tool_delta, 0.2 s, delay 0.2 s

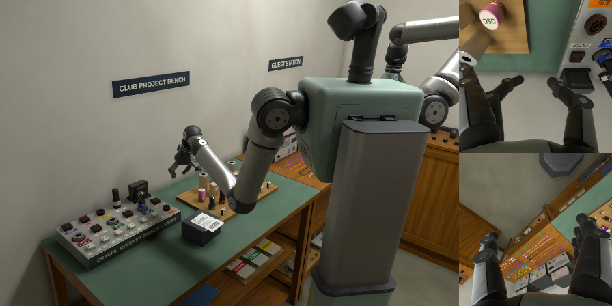R 654 344 1365, 0 100 0, -99 0 -14, 126, tips 0 -75 145, 23 74 147, 0 74 147, -23 74 147. L -198 671 1356, -29 90 31, -72 1 -69, 39, tips 0 29 145, 23 -100 131, 0 -28 146, -23 -102 129. Base. Camera 845, 1 38 92, 100 -4 0

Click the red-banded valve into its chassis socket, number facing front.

R500500500500500500500 L532408486498504496501t500500500i500497497m500500500r500500500 B500500500
